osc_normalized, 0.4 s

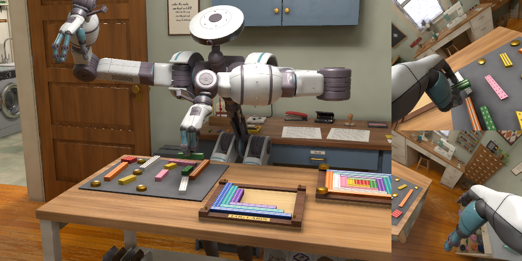R 632 -406 1258, 0 0 -100, 100 0 0, 119, tips 21 -14 152, 30 130 154, 6 130 155. L 756 184 959, 4 -2 -100, -97 -23 -4, 6, tips 24 -38 134, 27 -74 136, 8 -56 79. Base. Camera 2043 883 1383, -86 -45 -23, -46 89 -1

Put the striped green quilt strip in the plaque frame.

[0.000, 0.000, 0.000, 0.000, 0.000, 0.000, -1.00, 0.000, 0.000, 0.000, 0.000, 0.000, 0.000, 0.000, 0.000, 0.000, 0.258, 0.554, 0.003, -0.005, -0.006, 0.011, 1.00, 0.000, 0.007, 0.006, 0.004, -0.007, 0.002, 0.000, 0.000, 0.000, 0.000, 0.000, 0.000]
